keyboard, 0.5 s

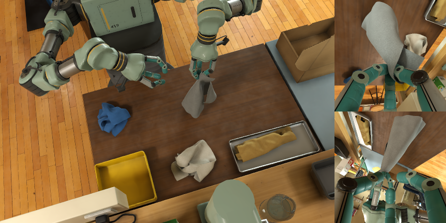R -84 826 515, 74 68 6, -10 2 99, 26, tips 0 -21 147, 18 10 147, -18 11 146. L 54 866 539, -12 95 -28, 88 -3 -47, 0, tips 0 7 149, 7 -6 148, -7 -4 148. Base. Camera 1953, -7 91 42, 100 7 0

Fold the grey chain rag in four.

R> d2 r3 w6 e4 l1 x1 L> d3 r13 w1 i2 q17 j8 x1
